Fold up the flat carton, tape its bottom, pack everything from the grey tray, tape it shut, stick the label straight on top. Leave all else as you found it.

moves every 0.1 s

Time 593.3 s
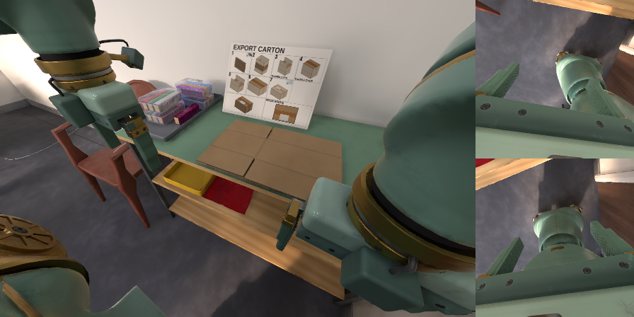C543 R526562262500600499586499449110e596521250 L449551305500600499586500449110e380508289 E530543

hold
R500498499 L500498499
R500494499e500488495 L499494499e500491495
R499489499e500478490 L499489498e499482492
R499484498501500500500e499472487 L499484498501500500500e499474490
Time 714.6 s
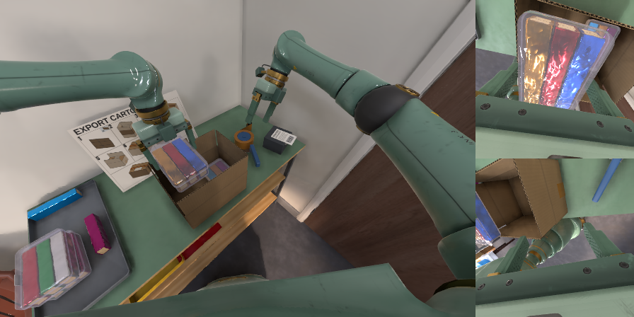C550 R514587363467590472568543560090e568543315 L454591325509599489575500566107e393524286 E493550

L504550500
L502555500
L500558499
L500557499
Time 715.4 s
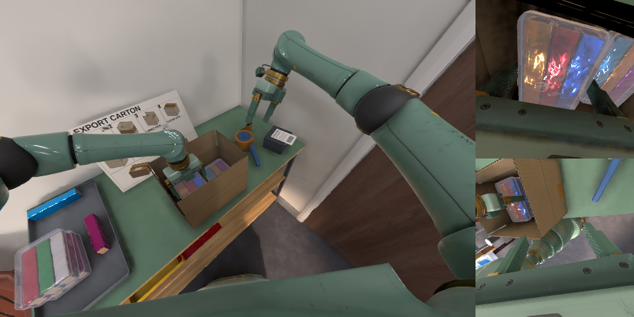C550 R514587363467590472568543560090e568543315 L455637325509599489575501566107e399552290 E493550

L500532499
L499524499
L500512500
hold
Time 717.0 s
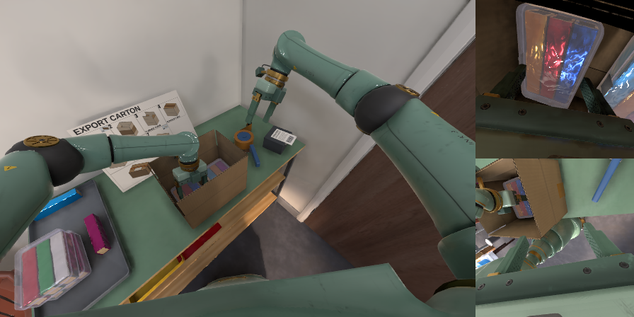C550 R514587363467590472568543560090e568543315 L454643323495595470576523561088e411556295 E493550

L491501491499500500500
L495501494
L499498498500500500500
L503485502502500499500
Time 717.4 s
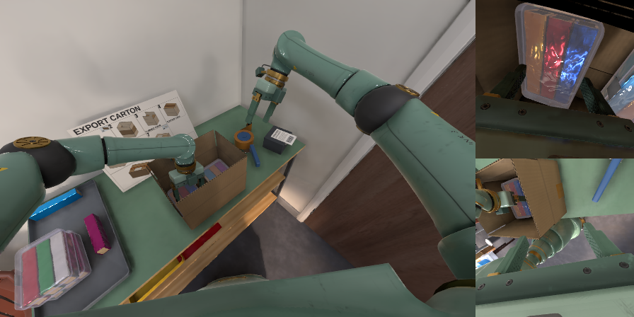C550 R514587363467590472568543560090e568543315 L452643321495595470576523561088e409556294 E493550

L507468506504499497500
L506449508505499497500
L504438506505499498500
L503431506505499498500
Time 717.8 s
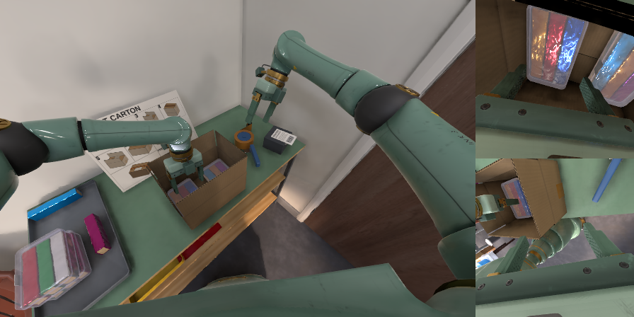C550 R514587363467590472568543560090e568543315 L454624324499597477576516563088e403544293 E493550

L501432505504500499464
L486438503504504500500
L469448501503509501500
L449468498501515502500
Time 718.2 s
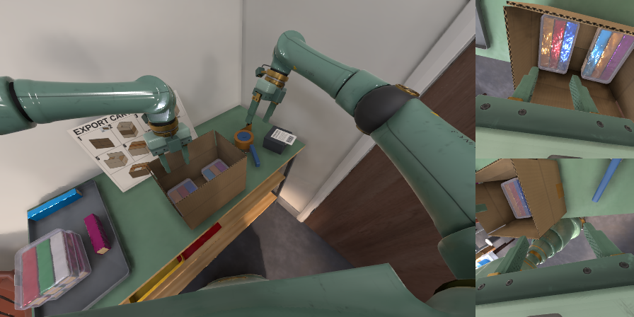C550 R514587363467590472568543560090e568543315 L449599325498599483579512560052e396528289 E493550

L435486496500519503500
L428496495499521504500
L427497495499521505500
L427498495500522506500
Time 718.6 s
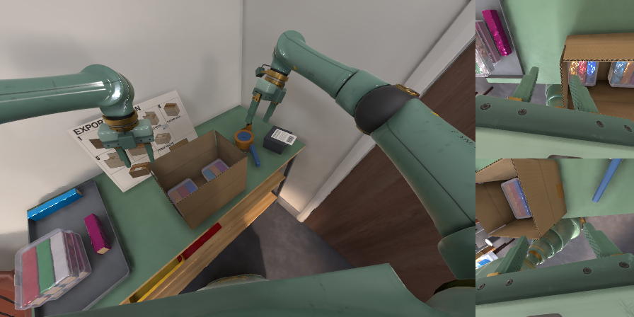C550 R514587363467590472568543560090e568543315 L421595324490598485592515536052e382528277 E493550

L428500495500522506500
L428504494500522505500
L427509494499522505500
L428515493499521506500
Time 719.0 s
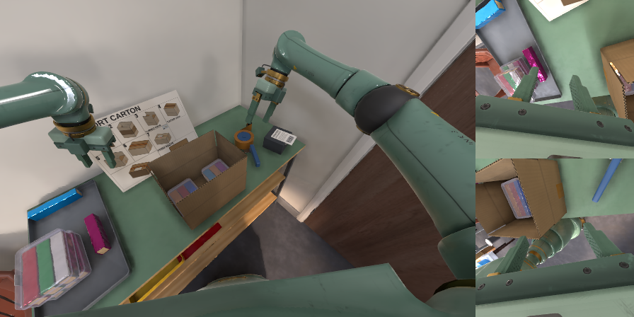C550 R514587363467590472568543560090e568543315 L392596322480598491598521505052e371533263 E493550

L430519492500521506500
L432524492500522505500
L434527491500522505500
L434529491500522505500
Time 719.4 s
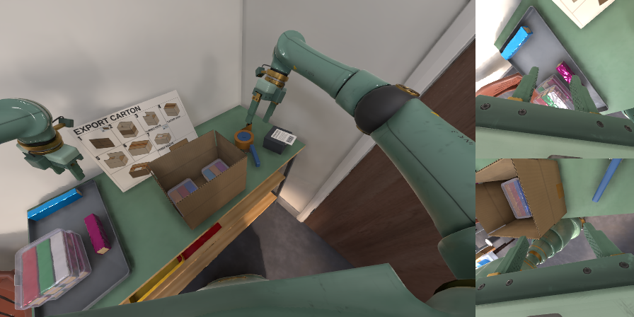C550 R514587363467590472568543560090e568543315 L364606320472596498593526476052e365540251 E493550

L435529491501522505500
L435530491501522505500
L435531491501522506500
L438535491501522506500
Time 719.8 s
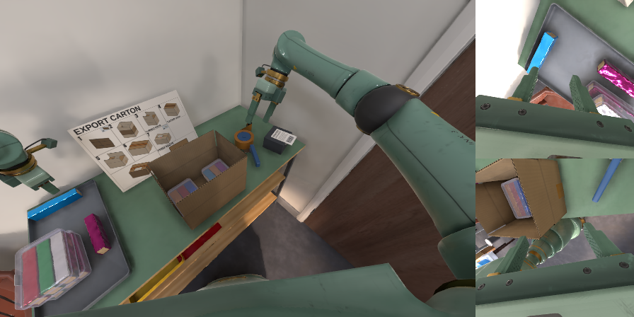C550 R514587363467590472568543560090e568543315 L338618317467594508580532449052e363545244 E493550

L443538492501521505500
L452540493500520505500
L463537494500517505500
L480522496501510503500
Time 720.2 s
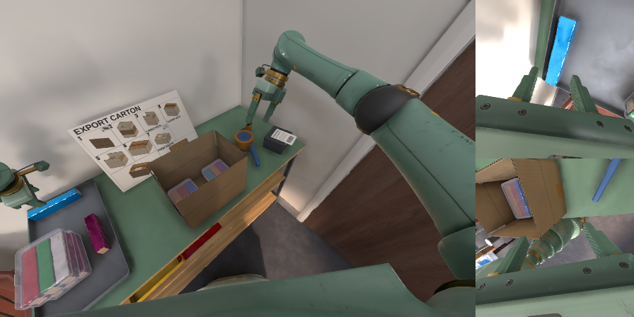C550 R514587363467590472568543560090e568543315 L318634314466592517561536430052e364551246 E493550

L492508498
hold
hold
hold
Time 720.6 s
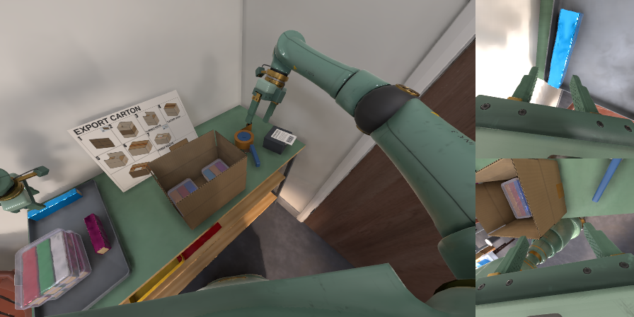C550 R514587363467590472568543560090e568543315 L316636314465592519559537428052e364553246 E493550

hold
L500500499
L500501499
hold
L500500500
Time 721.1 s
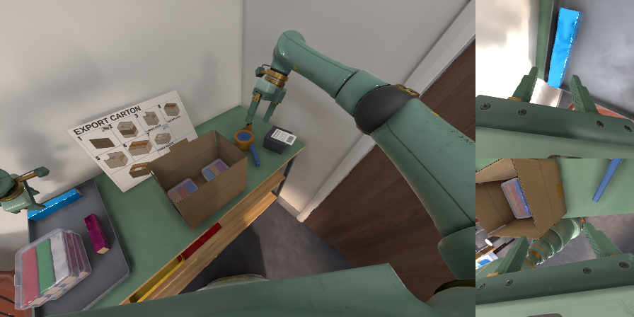C550 R514587363467590472568543560090e568543315 L316637314465592519559537428052e364553246 E493550

hold
hold
L501514506e506506514
L502528511500500500503
L503531512
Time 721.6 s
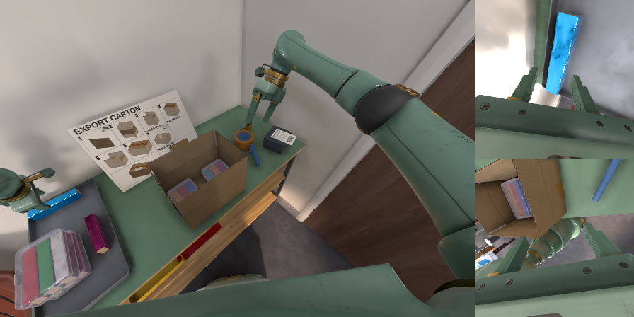C550 R514587363467590472568543560090e568543315 L316642317465592519559537428055e367556251 E493550

L502527508500500500495
L501523503
L502519499499500500492
L507510492496499497500
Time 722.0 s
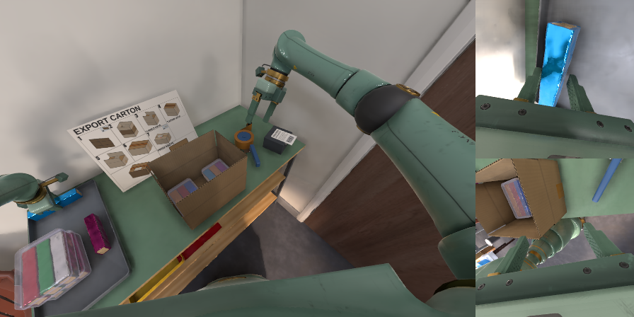C550 R514587363467590472568543560090e568543315 L317652318465592519559537428042e373564258 E493550

L514502485492499493495
L518496480489498490500
L522494477487497488500
L523493477486497487500
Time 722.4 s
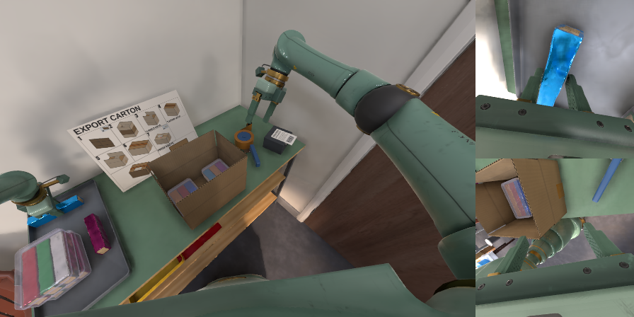C550 R514587363467590472568543560090e568543315 L324652311477597505564519426038e371562256 E493550

L521494478486498487500
L514496486491498491500
L506497494496499496490
hold
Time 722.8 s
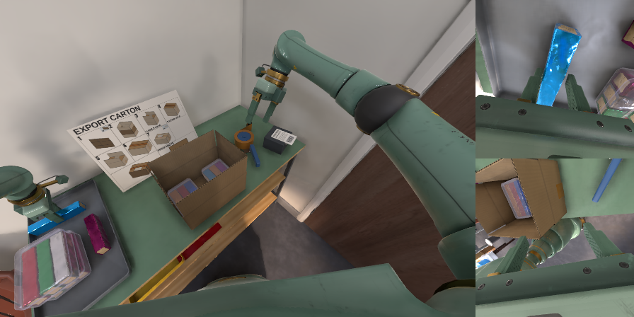C550 R514587363467590472568543560090e568543315 L330651305489599491567501426031e371561257 E493550

L500499499
hold
hold
hold
L503483500500497500500
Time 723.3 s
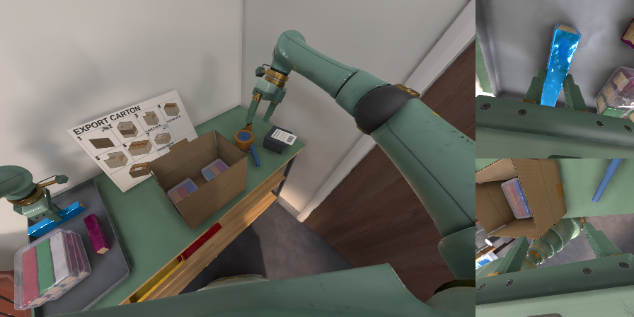C550 R514587363467590472568543560090e568543315 L330650305490599491567500426030e371561257 E493550

L507464501500494500500
L514447501500488500500e482465479
L523439502500482500500e485464479
L533438504500478499500
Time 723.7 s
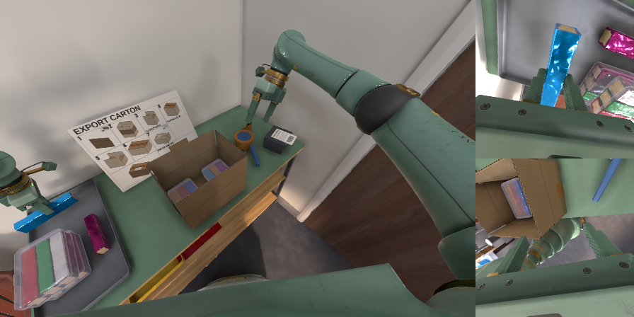C550 R514586363467590472568543560090e568543315 L335632306491599490578501437030e365549249 E493550

L541442507500477499500
L550451508500478499500
L557457510500480499500
L560462510499481499500
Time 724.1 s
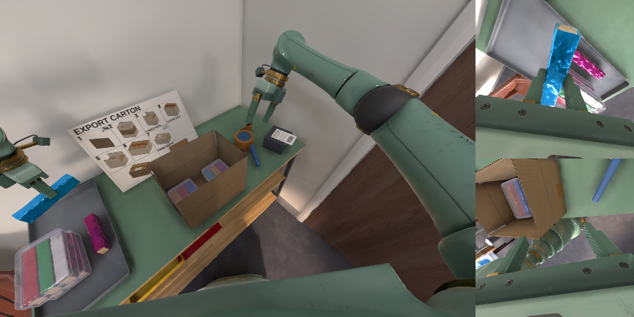C550 R514587363467590472568543560090e568543315 L355611309494599488593501464030e363541245 E493550

L561465511499481499500
L563467511500481499500
L564468511500481499500e507483520
L566472512499480499500
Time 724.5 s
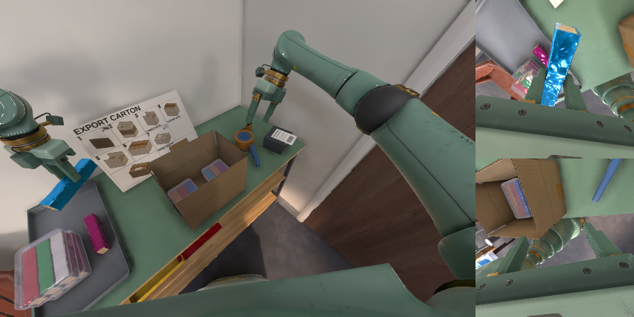C550 R514587363467590472568543560090e568543315 L381597314498599487600501491030e365536250 E493550

L567477514499480499500
L569483515500481499500
L570489516500481499500
L571495517500480499500
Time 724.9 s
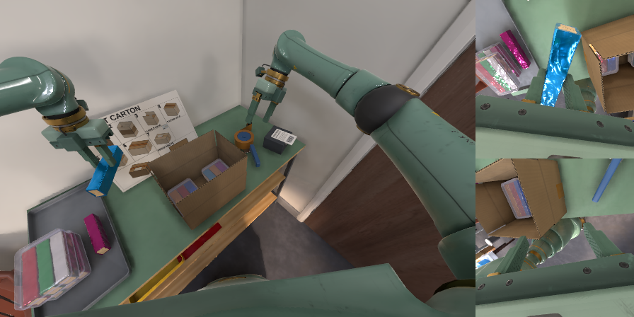C550 R514587363467590472568543560090e568543315 L408590320502599487598501518030e372530264 E493550

L571498518500480499500
L571500518501481499500
L570501518501481499500
L570501518501481499500
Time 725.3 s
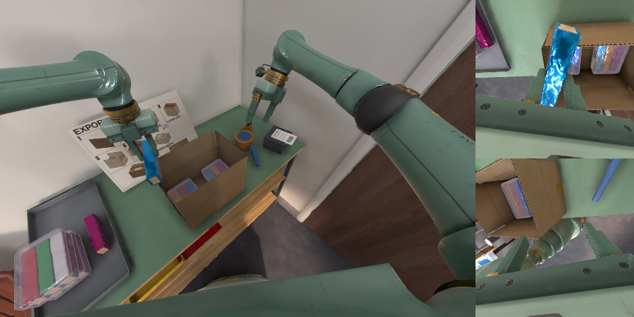C550 R514587363467590472568543560090e568543315 L437590327505599488589501545030e386526280 E493550

L569500518500482499500
L563500516500483499500
L553501513501486499500
L532500507501491499500
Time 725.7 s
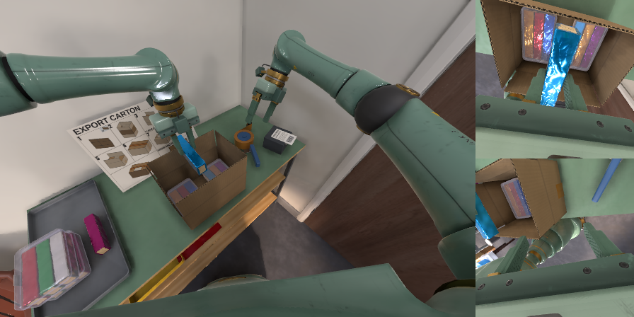C550 R514587363467590472568543560090e568543315 L462591334508599489576501565030e404524292 E493550

hold
L501499500
L500500500501500499500
hold
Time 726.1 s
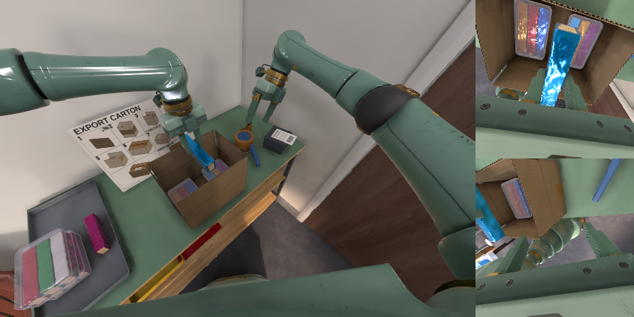C550 R514587363467590472568543560090e568543315 L465591335509599490574500567030e406524294 E493550

L501499499
L500502499
L499517499
L499535500500501500500
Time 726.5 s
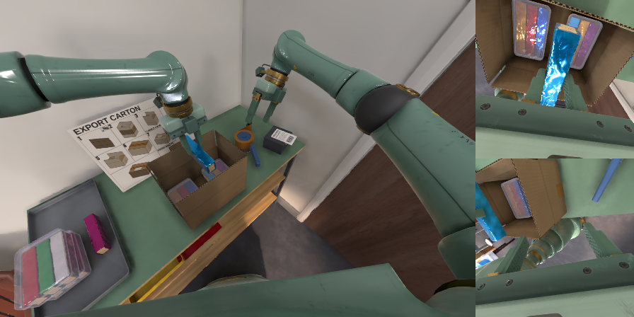C550 R514587363467590472568543560090e568543315 L465593335509599490574500567030e406526294 E493550

L499546500
L498550500
L498552499500501500500
L498553499
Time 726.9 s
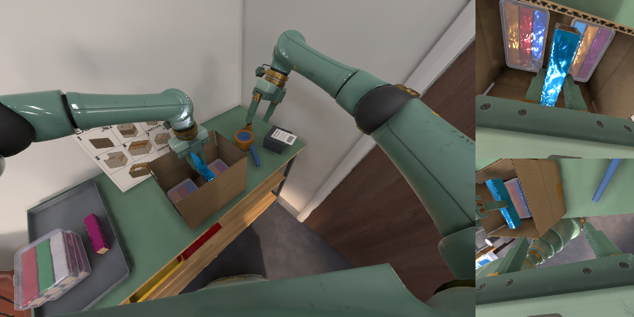C550 R514587363467590472568543560090e568543315 L464614335509599489575500566030e407538295 E493550

L499551499501501500500
L499548499
L499541500
L500534500
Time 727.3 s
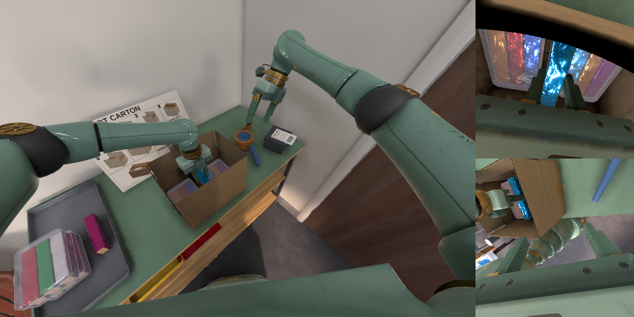C550 R514587363467590472568543560090e568543315 L464634334509599489576500565030e410551295 E493550

L500521499
hold
L500500500
hold
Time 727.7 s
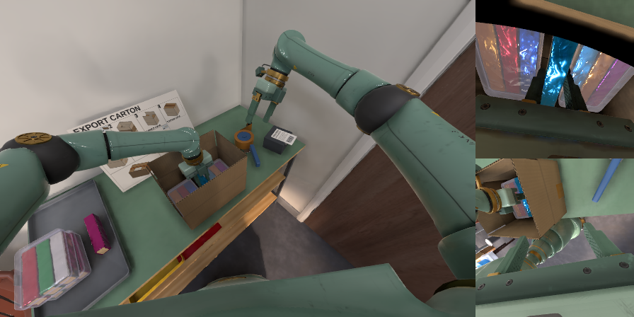C550 R514587363467590472568543560090e568543315 L464640334509599490576500565030e411554295 E493550

hold
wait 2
L500498499
L500498500
hold
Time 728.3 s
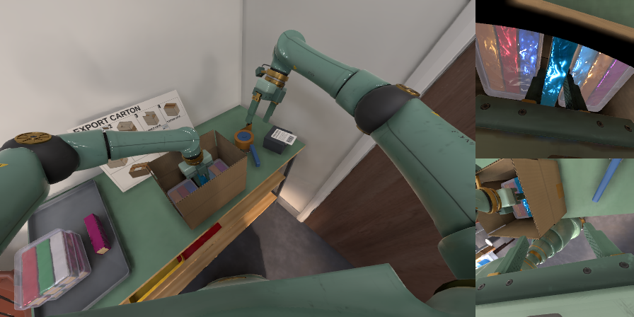C550 R514587363467590472568543560090e568543315 L464639335509599490576499565030e411554295 E493550

hold
hold
L501500499
L501502498499501500500
L500505498
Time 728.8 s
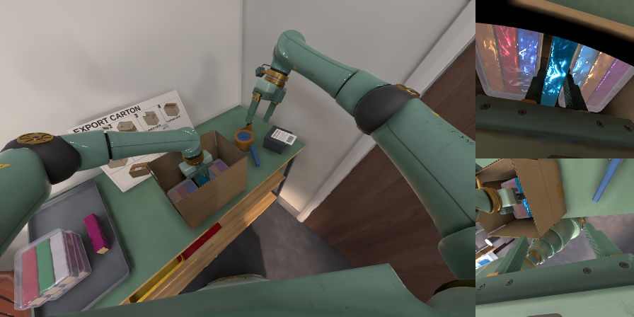C550 R514587363467590472568543560090e568543315 L464640334509599489576500565030e411555295 E493550

L500505498
L500505498
L500505499
L500506499
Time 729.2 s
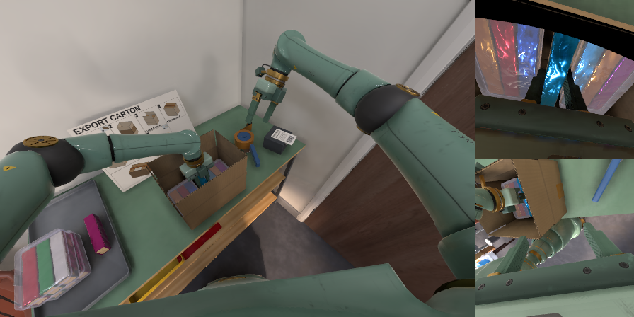C550 R514587363467590472568543560090e568543315 L464643334509599489576500565030e412556295 E493550

L500505500
L500505500
L500505500
L500505499
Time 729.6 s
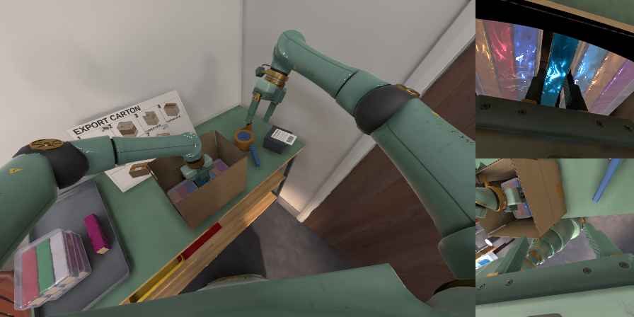C550 R514587363467590472568543560090e568543315 L464645334509599489576500565030e413558295 E493550

L500505499
L500505499
L500505500
L500505500
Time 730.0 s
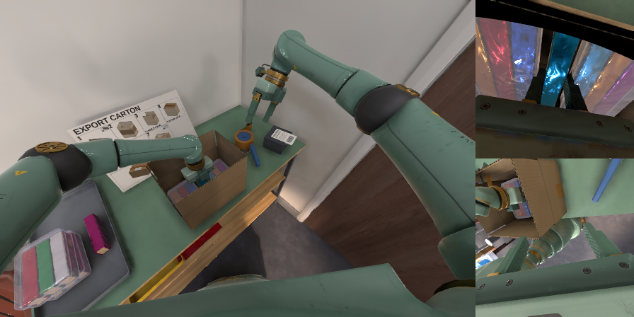C550 R514587363467590472568543560090e568543315 L464648334509599489576500565030e413560295 E493550

L500505499
L500505499
L500505500
L500505500
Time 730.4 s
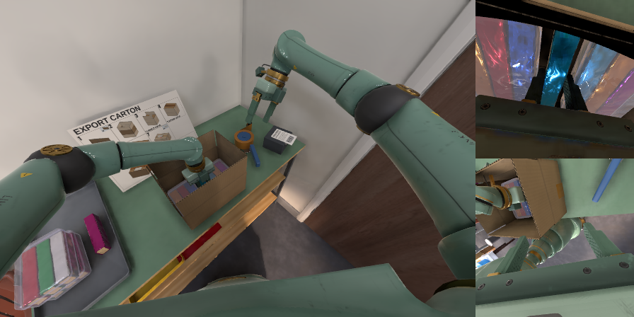C550 R514587363467590472568543560090e568543315 L464650334509599489576500565030e414561294 E493550

L500499500
hold
hold
hold
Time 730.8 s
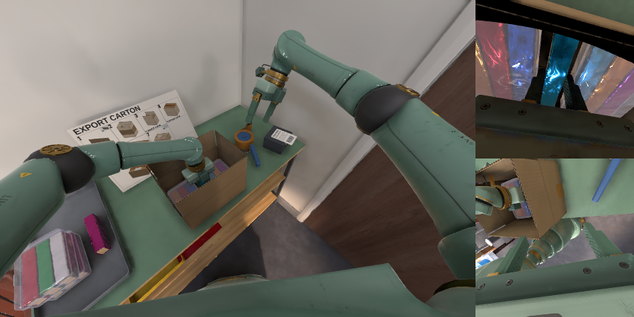C550 R514587363467590472568543560090e568543315 L464649334509599489576500565030e414561294 E493550

hold
hold
L500499500500500500505
L500497500
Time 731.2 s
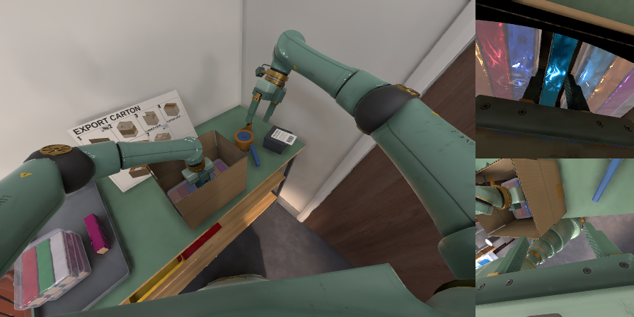C550 R514587363467590472568543560090e568543315 L464649334509599489576500565034e414561294 E493550

L500486499
L500471499
L500457500
L500447500500499500500
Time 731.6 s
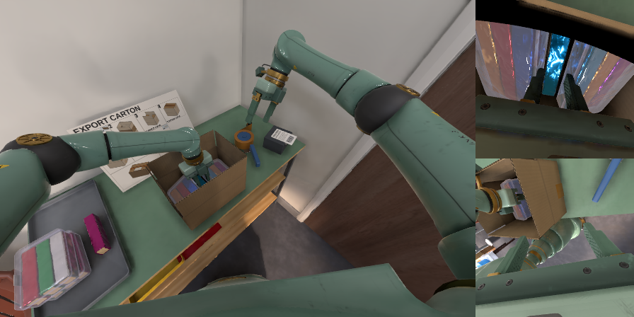C550 R514587363467590472568543560090e568543315 L464637334509599489576500565035e411555295 E493550

L500440500
L500436500
L499434499
L495434497500500500540
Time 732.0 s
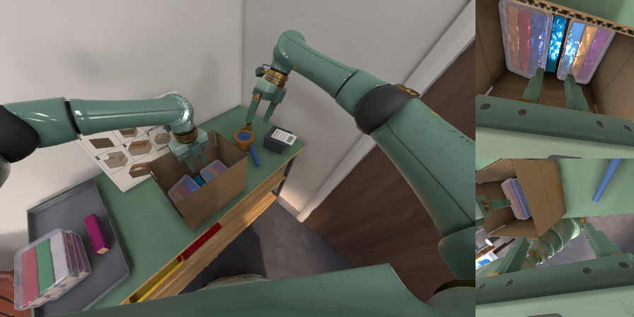C550 R514587363467590472568543560090e568543315 L464610334509599490576500565035e406539295 E493550

L478448488500500500540
L460464480500500499540
L446481475500500498540
L442492472501499498500
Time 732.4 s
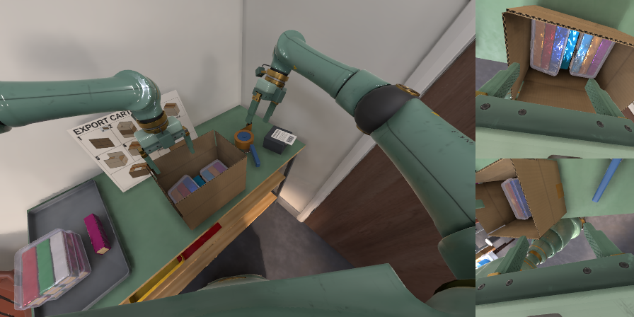C550 R514587363467590472568543560090e568543315 L447598326511599492576497565110e391530285 E493550

L440497471501499499500
L440497471501499499500
L440498470500500499500
L440498468500500498500
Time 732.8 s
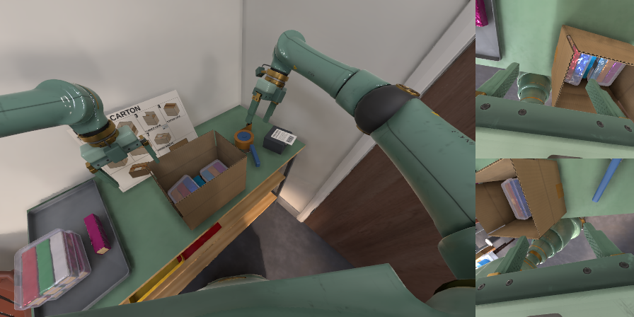C550 R514587363467590472568543560090e568543315 L422596315513599494575494566110e372531265 E493550

L442499465501499498500
L444501462
L447502459500499499500
L449503456500499499500
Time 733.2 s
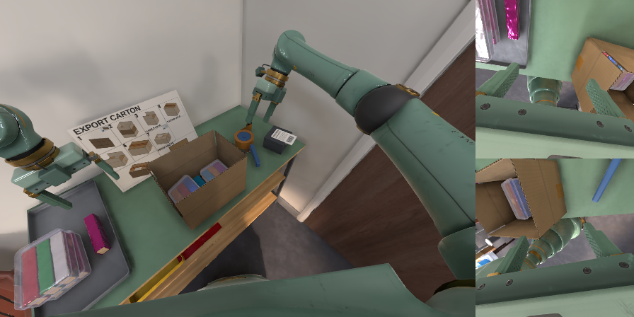C550 R514587363467590472568543560090e568543315 L400597299517599496573490567110e361535239 E493550

L451505454501500499500
L452506451501500499500
L453506450501499499500
Re500500500 L455508450501499498500e510515441
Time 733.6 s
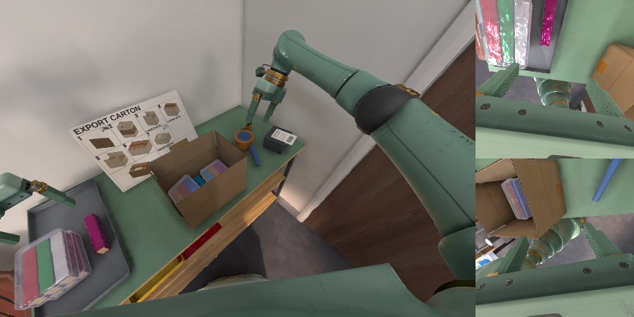C550 R514587363467590472568543560090e568543315 L380599280519598499573486567110e360540212 E493550

L457515452e514517447
L460524455500500498500
L467531464500499499500
L476534473500499499500
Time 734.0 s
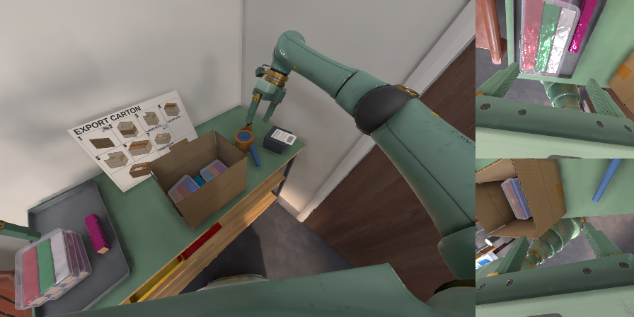C550 R514587363467590472568543560090e568543315 L365609264522598501572483568110e366546194 E493550

L488522486
L496509494
hold
hold
